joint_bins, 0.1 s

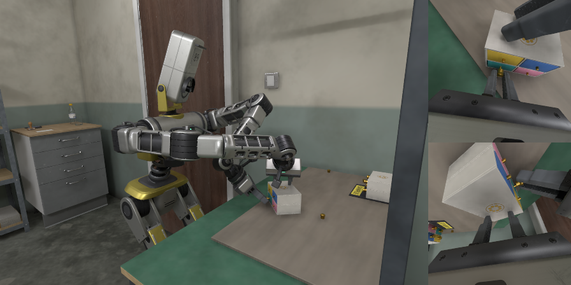R joints 93 2 -99 56 136 -67 108, 477 126 95, -27 59 -76, -91 -42 0, 36. L joints 109 0 -127 110 73 -89 152, 423 83 28, 53 48 -71, 67 -74 0, 14. Torso joints 298. Base. Camera 844 -687 434, -63 75 -21, 77 64 -3

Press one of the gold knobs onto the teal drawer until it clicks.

128 128 128 128 128 128 128 84 128 129 127 128 127 129 127 0 128 128 128 128
